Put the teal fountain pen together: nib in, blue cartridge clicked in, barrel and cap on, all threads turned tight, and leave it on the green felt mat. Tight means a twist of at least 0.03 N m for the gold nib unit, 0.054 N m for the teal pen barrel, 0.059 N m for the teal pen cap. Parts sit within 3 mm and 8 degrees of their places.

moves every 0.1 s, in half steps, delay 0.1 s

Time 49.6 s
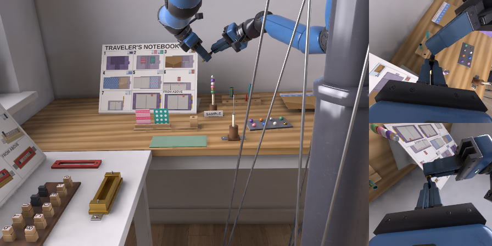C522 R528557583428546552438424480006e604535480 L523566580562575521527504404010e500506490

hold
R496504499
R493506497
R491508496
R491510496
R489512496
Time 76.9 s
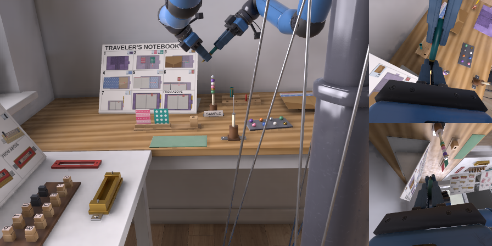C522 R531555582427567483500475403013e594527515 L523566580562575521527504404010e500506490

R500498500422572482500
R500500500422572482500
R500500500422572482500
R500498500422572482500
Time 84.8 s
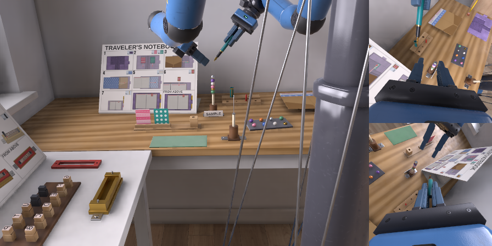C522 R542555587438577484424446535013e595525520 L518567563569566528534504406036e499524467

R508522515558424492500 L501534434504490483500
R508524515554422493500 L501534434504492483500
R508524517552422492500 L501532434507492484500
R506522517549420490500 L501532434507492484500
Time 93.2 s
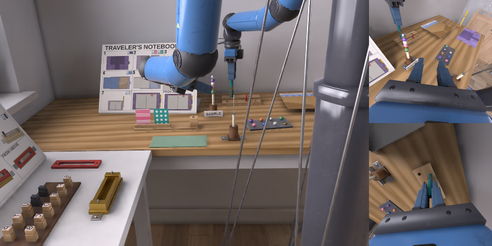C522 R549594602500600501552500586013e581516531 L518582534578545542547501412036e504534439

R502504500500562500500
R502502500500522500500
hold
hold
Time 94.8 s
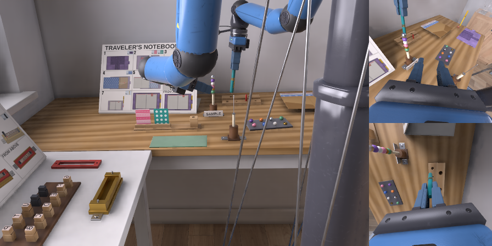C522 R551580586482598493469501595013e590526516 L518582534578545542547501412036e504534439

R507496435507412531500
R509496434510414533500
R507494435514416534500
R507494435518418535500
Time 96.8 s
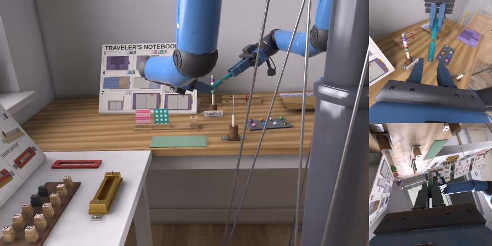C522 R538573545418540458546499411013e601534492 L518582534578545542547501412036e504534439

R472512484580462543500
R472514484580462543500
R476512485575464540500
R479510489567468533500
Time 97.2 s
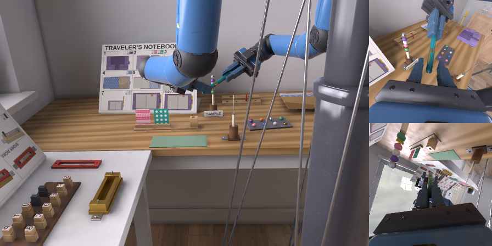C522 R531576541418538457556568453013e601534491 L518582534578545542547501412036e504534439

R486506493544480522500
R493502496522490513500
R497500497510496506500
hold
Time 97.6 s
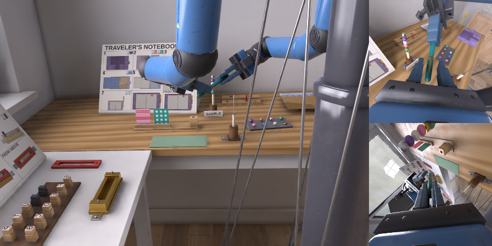C522 R529577540418539458551582476013e600534491 L518582534578545542547501412036e504534439

R500500500
R500500502500500500500
hold
R500500500
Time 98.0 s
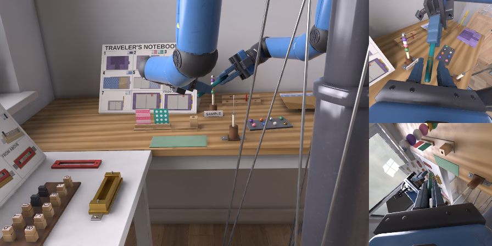C522 R529578540418539458551582476013e600534491 L518582534578545542547501412036e504534439

hold
hold
R500498498
R499498496500498500500
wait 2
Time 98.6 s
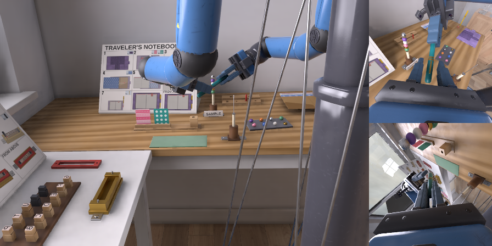C522 R529577539418539457552582477013e600534491 L518582534578545542547501412036e504534439

L500500500500500500464
hold
hold
hold
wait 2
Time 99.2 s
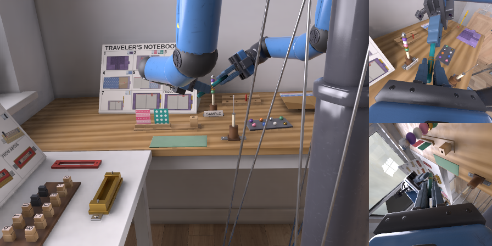C522 R529577539418539457551582477013e600534491 L518582534578545542547501412014e504534439

R500500498
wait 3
R500500500462518480500
R500500500422536459500
R500498500410542451500
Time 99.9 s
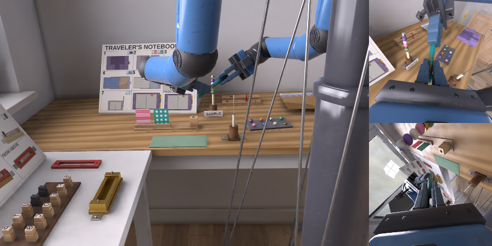C522 R529577539418539457556570455013e600534491 L518582534578546542547501412014e504534439

R498498500412542451500
R498500500413542453500
R500500500411542453500
R500500500410542451500
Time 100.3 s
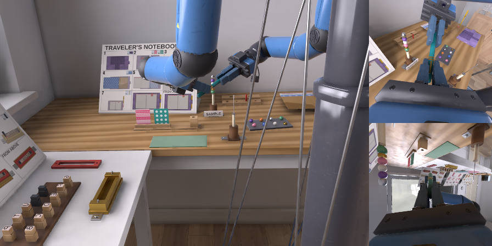C522 R529577540418539457547501412013e600534491 L518582534578545542547501412014e504534439

R500500500410542451500
R500500500410542451500
R500500500410542451500
R500500500410542451500
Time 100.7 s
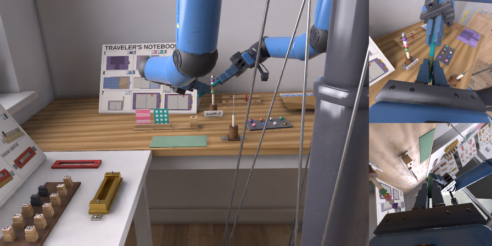C522 R529577540419539457500425433013e600534492 L518582534578545542547501412014e504534439

R500502500411542453500
R500502500411542453500
R502500500410542451500
R502500500412542451500
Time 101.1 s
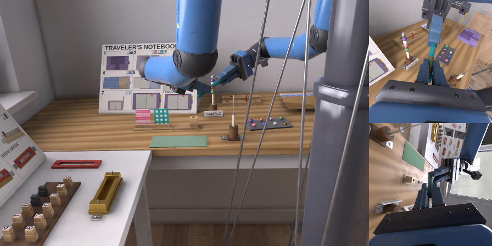C522 R529578540418538457461408492013e600534492 L518582534578546542547501412014e504534439

R501500498410542451500
R501500498411542453500
R502500500411542453500
R500500500410540451500
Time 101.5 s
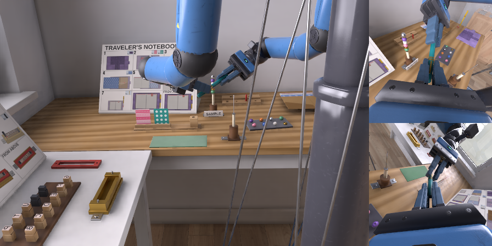C522 R529578540418538457442447562013e600534491 L518582534579545542547501412014e504534439

R500500500410542451500
R501500498410542451500
R501498498410542451500
R501498498408544452500
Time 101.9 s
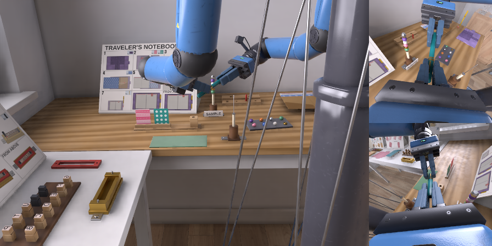C522 R529578540418538457467530589014e600534492 L518582534579545542547500412014e504534440

R501500498410544451500
R501500498410542451500
R500498498415538454500
R500498498446524474500
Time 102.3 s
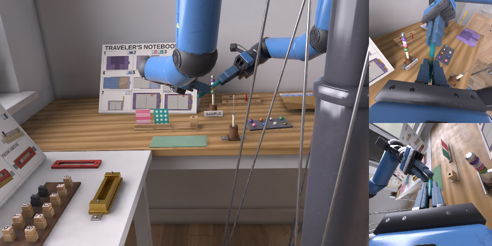C522 R529578539418539457508581558013e600534491 L518582534579545542547501412014e504534440

R500498500
R500498500496502499500
hold
hold
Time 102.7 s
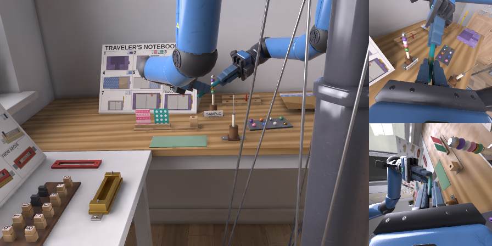C522 R529578539418539457518588545013e600534491 L518582534579545542547501412014e504534440

R500498500498500500517
hold
hold
hold
hold
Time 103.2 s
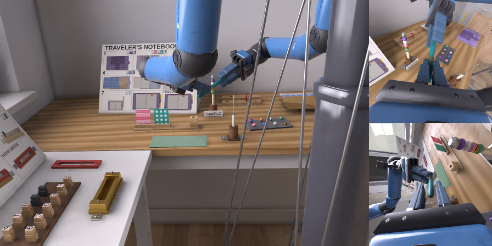C522 R529578539418538457518588544030e600534491 L518582534578545542547501412014e504534439

hold
R502500501
R514494507 L498500499
R528486514 L493502496
R538478520 L490504492500502500500
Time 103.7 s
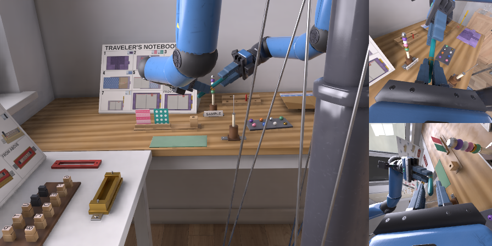C522 R532576541418538457518588544030e601534491 L517582533578545542547501412014e504534439

R542472521 L485510489500504502500
R533462517 L470522478498508509500
R519454510 L454534464495512515500
R509462504 L441546448493520522500
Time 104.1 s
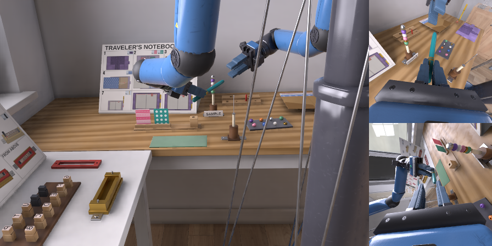C522 R540567545418538457518588544030e602534492 L509589527577553535540503408014e502533440

R502478500 L430556438490524527500
L426560437490526527500
L428558437490528527500
L430554440489528525500
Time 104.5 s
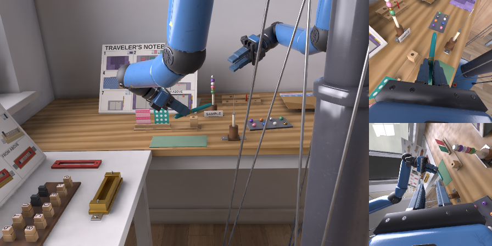C522 R540565545418538457518588544030e602534492 L494600515572567519523503403014e497532444

L439548449491524523500
R500498500 L459530466493516516500
L479516482496508507500
L492506492499504502500
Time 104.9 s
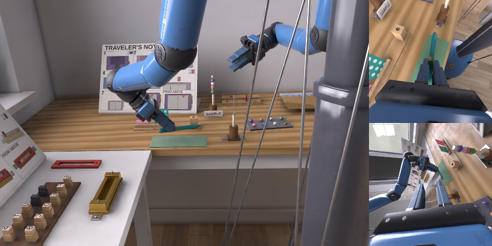C522 R539565545418538457518588544030e602534492 L485607507565575507510500401014e493530447

L497502497500502502500
hold
hold
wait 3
L500512500
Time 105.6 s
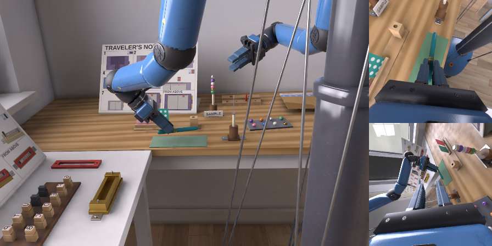C522 R540565545418538457518588544030e602534492 L484608507565576506509500400014e493530447

L502524500
L501530498498498500500
L500530500
L500522500
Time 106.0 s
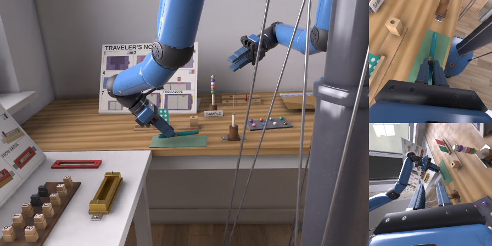C522 R540565545418538457518588544030e602534492 L485614507565576506510500400014e491529450

L500516500
L500508500
L500506500500500502518
hold
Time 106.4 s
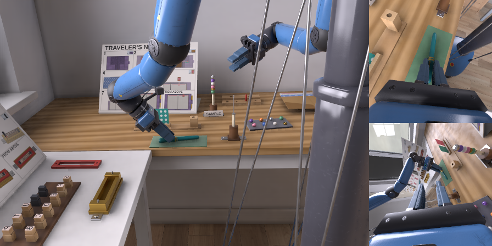C522 R540565545418538457518588544030e602534492 L485616507565576506510500400014e490528451

hold
hold
hold
hold
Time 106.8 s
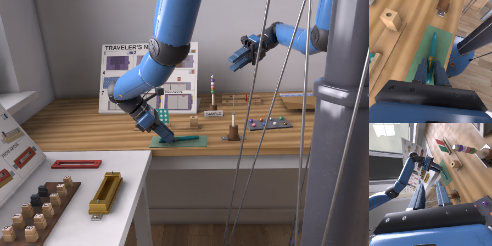C522 R539565545418538457518588544030e602534492 L484616507564576506510500400032e490529451

hold
hold
L500486500
L498468499
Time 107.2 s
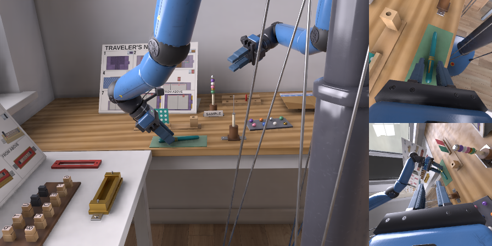C522 R540565545418538457518588544030e602534492 L485615507564576506510500400032e490529450

L498450499
L500436498500500500508
L502424500
L504424501
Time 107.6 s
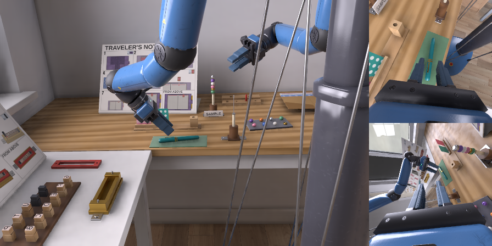C522 R540565545418538457518588544030e602534492 L484602506564577506510500401032e495532444

L504448501
L502472500
L500488500
R500500500
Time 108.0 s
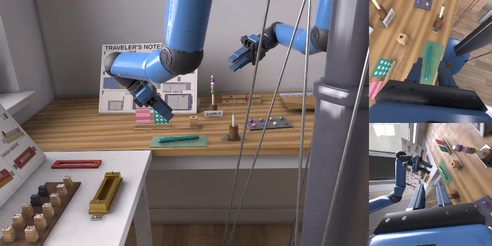C522 R540565545418538457518588544030e602534492 L485594506564577506510500401040e497532442

hold
hold
hold
hold
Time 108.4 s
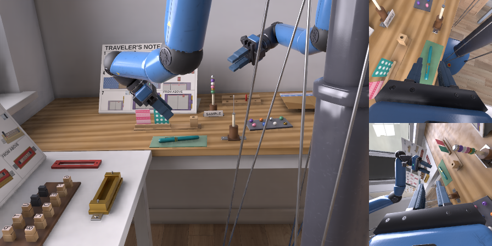C522 R540565545418538457518588544030e602534492 L485594507564577506510500400040e497532442

hold
hold
hold
hold
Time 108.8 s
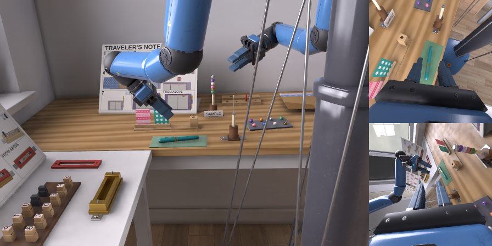C522 R540565545418538457518588544030e602534492 L485594507564577506510500400040e497532442

hold
hold
hold
hold
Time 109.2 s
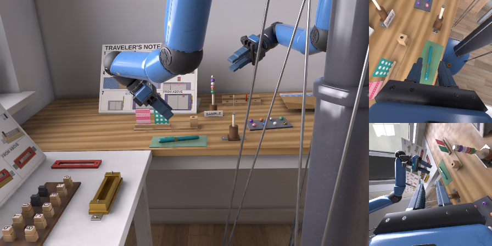C522 R540565545418538457518588544030e602534492 L485594507564577506510500400040e497532442

done
